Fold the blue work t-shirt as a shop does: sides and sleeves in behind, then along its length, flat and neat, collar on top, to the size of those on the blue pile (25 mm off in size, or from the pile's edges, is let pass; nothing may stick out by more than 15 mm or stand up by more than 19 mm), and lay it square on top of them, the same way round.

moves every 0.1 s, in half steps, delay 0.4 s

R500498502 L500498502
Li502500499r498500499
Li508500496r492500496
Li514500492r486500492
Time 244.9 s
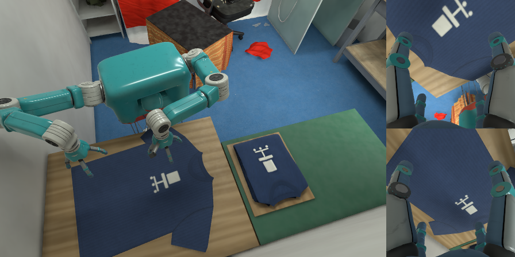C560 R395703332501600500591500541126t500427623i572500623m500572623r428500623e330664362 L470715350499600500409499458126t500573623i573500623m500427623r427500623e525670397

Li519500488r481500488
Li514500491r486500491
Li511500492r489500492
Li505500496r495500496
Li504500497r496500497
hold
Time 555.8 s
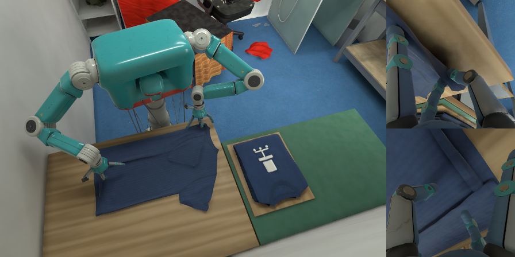C560 R389766341500600500471500596051t500467623i592500612m500532623r404500608e326714376 L513776415510594467473534590000t500502623i583500619m500489623r425500622e575701436

R500498502
hold
hold
hold
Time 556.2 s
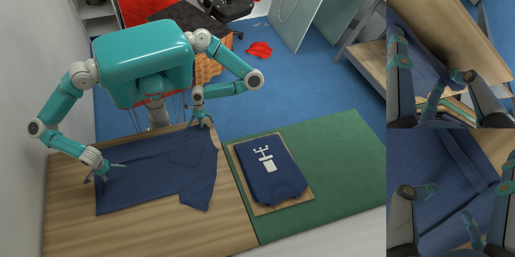C560 R391767339500600500471500596051t500467623i592500612m500532623r404500608e328715375 L513776415510594467473534590000t500502623i583500619m500489623r425500622e575701436

R500498500
R500500500
R500504500
R500508500
R500512498
R500514498
R500516498500502498500
R500516498
R497518496
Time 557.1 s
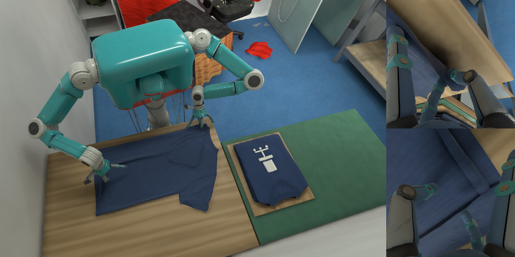C560 R391768339500600500471500596051t500467623i592500612m500532623r404500608e328716375 L513776415510594467473534590000t500502623i583500619m500489623r425500622e575701436

R495520497
R488522498
R481520497
R477512493
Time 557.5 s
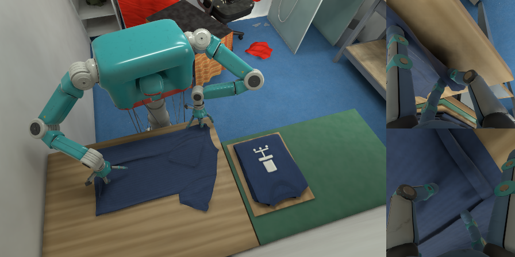C560 R391772338500600500472500596051t500467623i592500612m500532623r404500608e329717376 L513776415510594467473534590000t500502623i583500619m500489623r425500622e575701436

R474504492
R473498494
R469496495
R469498493
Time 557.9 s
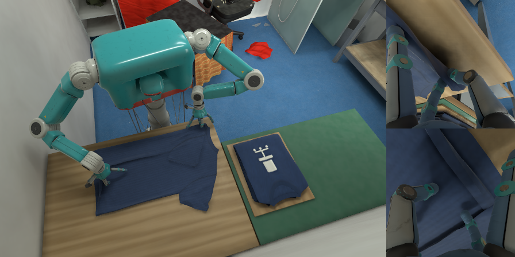C560 R389777337500600500472500596051t500467623i592500612m500532623r404500608e328718378 L513776415510594467473534590000t500502623i583500619m500489623r425500622e575701436

R468498491
R471498492
R471498492
R469498493
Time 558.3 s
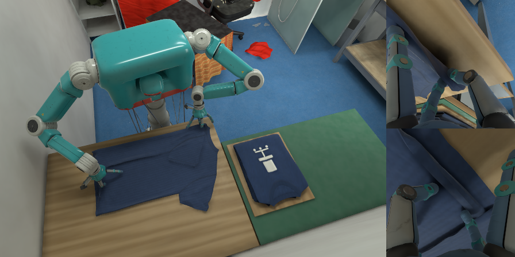C560 R382778336500600500472500596051t500467623i592500612m500532623r404500608e325715379 L513776415510594467473534590000t500502623i583500619m500489623r425500622e575701436

R469498493
R471496492
R473496492
R474494492
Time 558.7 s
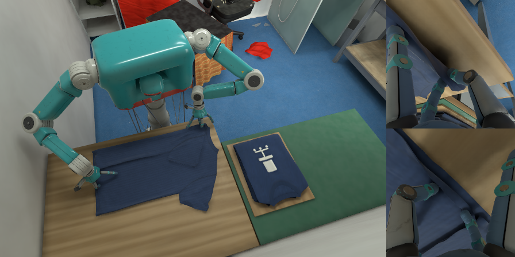C560 R375778333500600500472500596051t500467623i592500612m500532623r404500608e321711381 L513776415510594467473534590000t500502623i583500619m500489623r425500622e575701436

R476488489
R482478489
R488474490
R495472491
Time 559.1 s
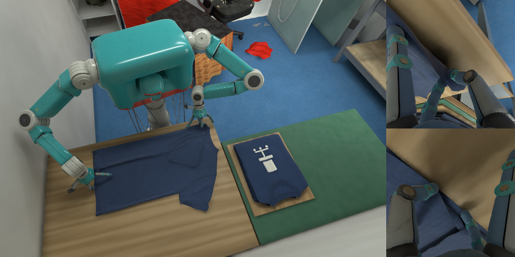C560 R369778332500600500472500596051t500467623i592500612m500532623r404500608e319709382 L513776415510594467473534590000t500502623i583500619m500489623r425500622e575701436

R501472494
R505472493
R505474491
R505476491
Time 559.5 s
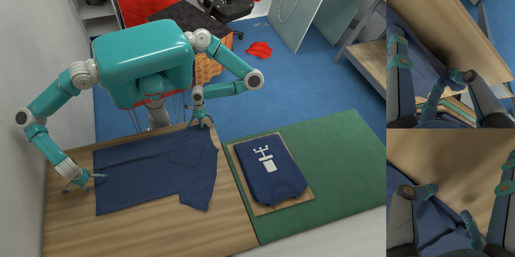C560 R365774329500600500472500596051t500467623i592500612m500532623r404500608e317705382 L513776415510594467473534590000t500502623i583500619m500489623r425500622e575701436

R505476491
R505478493
R505482493
R503486493
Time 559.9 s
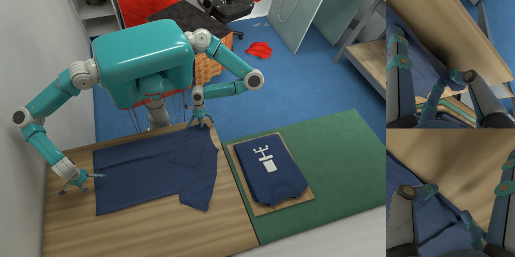C560 R366769327500600500472501596051t500467623i592500612m500532623r404500608e317703380 L513776415510594467473534590000t500502623i583500619m500489623r425500622e575701436

R501488496
R502490498
hold
hold
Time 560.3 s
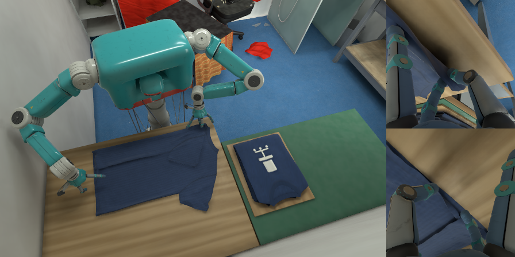C560 R367765326500600500472500596051t500467623i592500612m500532623r404500608e318702378 L513776415510594467473534590000t500502623i583500619m500489623r425500622e575701436

hold
hold
Rt500504500m500496500 Lt500471473i502500498m500541460r499500500
R500496500t500504499m500494499r500500501 Lt500482483i504500497m500531474r494500497
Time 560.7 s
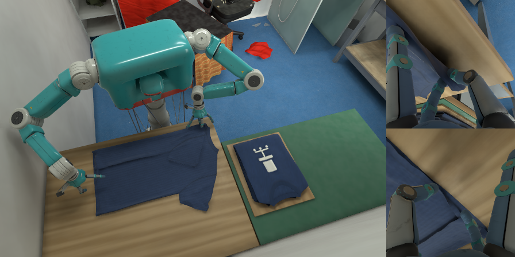C560 R368763325500600500472501596051t500467623i592500612m500532623r404500608e318701378 L513776415510594467473534590000t500502623i583500619m500489623r425500622e575701436

Rt500515495i502500498m500478492r503500503 Lt500505496i507500495m500506493r488500494
Rt500504499i504500496m500494498r501500501 Lt500523500i513500490m500485500r483500489
Rt500512496i502500498m500483493r502500502 Lt500526501m500480501r488500493
Rt500494503i506500494m500510504r497500498 Lt500523502m500478503r490500492
Rt500493503 Lt500509501i506500495m500489502r494500495
Lt500501501i505500495m500497501
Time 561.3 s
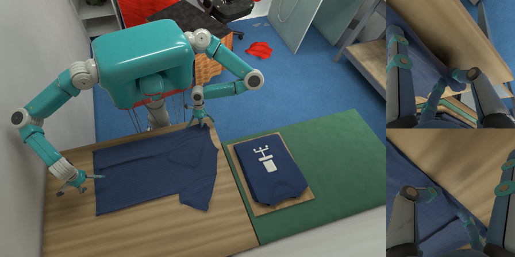C560 R368763325500600500472500596030t500477620i591500613m500520620r405500610e318701377 L513776415510594467473534590002t500507621i585500618m500491620r417500618e575701436

Ri503500497 Lt500498500i503500497
R500498502i503500497 Li503500498
Li503500497
R502498500 Li503500497
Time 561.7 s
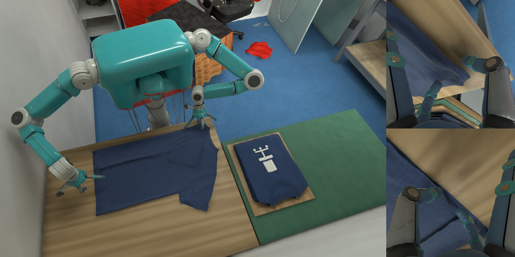C560 R368763325500600500472500596038t500473623i593500611m500525622r405500610e318701377 L513776415510594467473534590047t500531623i594500611m500470623r405500610e575701436

Li501500499
R502496498
R504494497
R506494497
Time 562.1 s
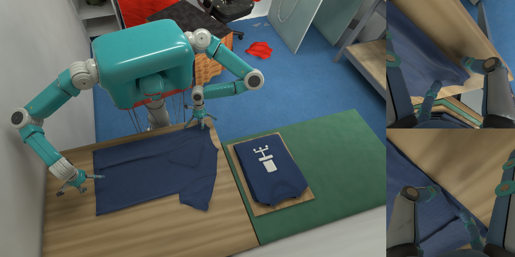C560 R368763325500600500472500596043t500471623i593500612m500528623r405500610e318701377 L513776415510594467473534590044t500529623i596500609m500471623r404500609e575701436

R507496495
R507496495
R507496495
R507494493
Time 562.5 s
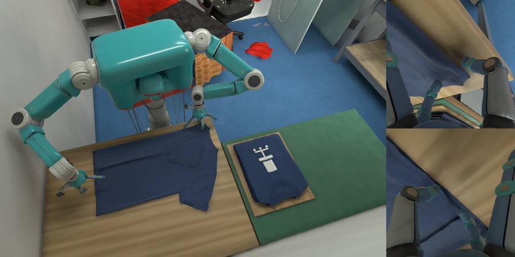C560 R368762324500600500472500596043t500471623i593500612m500528623r405500610e319701377 L513776415510594467473534590044t500529623i596500608m500471623r404500609e575701436

R509494493
R509496493 L500498500502500502500
R509494491 L500496500
R511494490 L500492500504500501500
